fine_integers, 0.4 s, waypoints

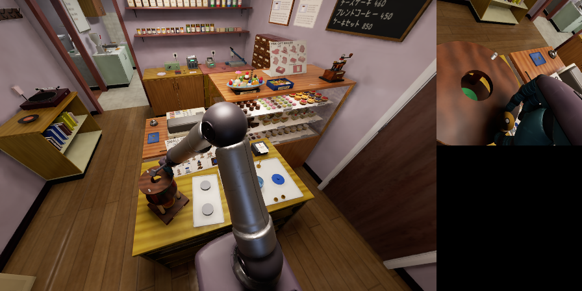R 543 245 322, 0 -1 -100, 85 53 -1, 21, tips 15 22 124, 15 72 125, 6 43 74, -10 40 66, -22 39 60. Base. Camera 21 130 978, 68 -22 -70, -30 -95 0
54260,24510,32178,15265,27417,-147,2077,1499,2179,12428,1536,7178,12497,646,4334,7414,-995,4009,6571,-2157,3934,5959,0,0,0

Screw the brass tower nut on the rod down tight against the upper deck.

54319,24599,32277,6673,30735,-37,2042,1453,2143,12434,1532,7163,12493,641,4362,7353,-998,4018,6546,-2142,3955,5890,0,-20,-1
